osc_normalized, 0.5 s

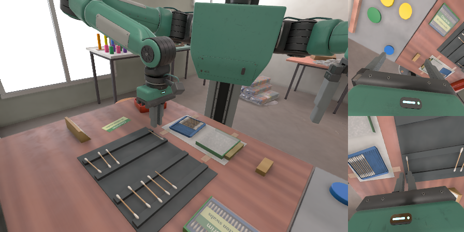R 500 -149 54, -1 -2 -100, 93 -38 0, 10. L 598 258 212, 0 0 -100, 0 -100 0, 110. Camera 946 56 351, -83 -28 -49, -35 94 6

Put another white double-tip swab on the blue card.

[0.590, -0.332, -0.044, 0.027, -0.019, -0.078, 0.82, 0.000, -0.001, 0.000, 0.000, 0.000, 0.000, -1.00]
